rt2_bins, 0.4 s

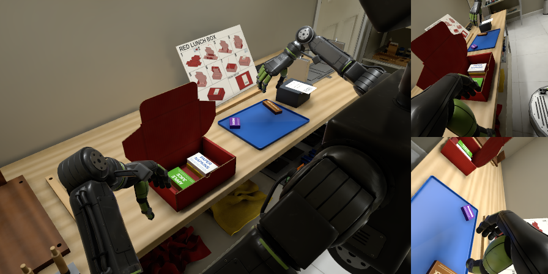R 574 -391 939, 24 -6 -97, 30 95 2, 52, tips 15 14 125, 21 80 126, 4 80 125, -12 80 122, -27 83 110. L 379 290 961, -18 -20 -96, -51 85 -8, 75, tips 15 -1 124, 21 -92 125, 4 -91 125, -12 -92 122, -27 -93 108. Base. Camera -67 532 1482, 61 -54 -58, -68 -74 -3

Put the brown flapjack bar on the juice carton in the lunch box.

0 143 85 91 128 127 121 117 128 128 128 128 128 128 128 128 128 128 128 128 128 128 128 128 128 128 128 128 128 57 128 128 128 128 128 128 128 128 128 128 128 128 128 128 128 128 128 128
